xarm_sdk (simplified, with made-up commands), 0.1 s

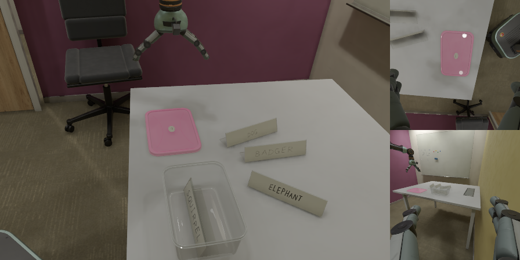R 483 -350 258, 48 88 -7, 88 -47 9, 126, tips 0 -75 146, 12 74 147, -12 74 147. L 393 646 259, 0 1 -100, -70 -71 -1, 126, tips 0 102 126, 12 -100 130, -12 -100 130. Camera 912 -24 652, -43 67 -61, 83 56 3
right.set_servo_cartesian([483.3, -349.7, 257.7, 128.3, -83.4, 113.3])
right.set_gripper_position(850)
right.move_thumb(0.0, -74.9, 145.6)
right.move_index(11.5, 73.6, 146.7)
right.move_middle(-11.5, 73.6, 146.7)
left.set_servo_cartesian([392.7, 645.6, 259.5, -179.5, 0.1, -44.6])
left.set_gripper_position(850)
left.move_thumb(0.0, 101.9, 125.5)
left.move_index(11.5, -100.0, 130.1)
left.move_middle(-11.5, -100.0, 130.1)

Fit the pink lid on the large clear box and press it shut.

right.set_servo_cartesian([483.0, -349.4, 233.9, 128.0, -83.5, 113.6])
left.set_servo_cartesian([392.6, 646.1, 235.3, -179.5, 0.1, -44.5])
left.move_thumb(0.0, 102.1, 125.3)
left.move_index(11.5, -101.9, 128.3)
left.move_middle(-11.5, -101.9, 128.3)
